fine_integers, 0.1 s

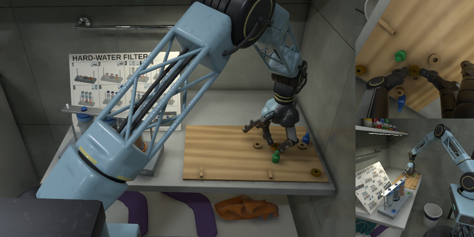R 638 -508 43, 0 0 -100, 77 64 0, 24, tips 0 -26 175, 30 115 165, 0 22 177, -30 108 170. Base. Camera -258 -245 780, 81 7 -58, 6 -100 -3
63772,-50776,4286,13362,28406,-13,2383,0,-2551,17521,3034,11452,16497,0,2162,17694,-3034,10845,16991,0,0,0

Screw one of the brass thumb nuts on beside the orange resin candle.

63437,-47964,7758,11138,29357,-9,924,0,-1554,17221,3034,10648,17000,0,758,17241,-3034,10902,16983,5,4,4
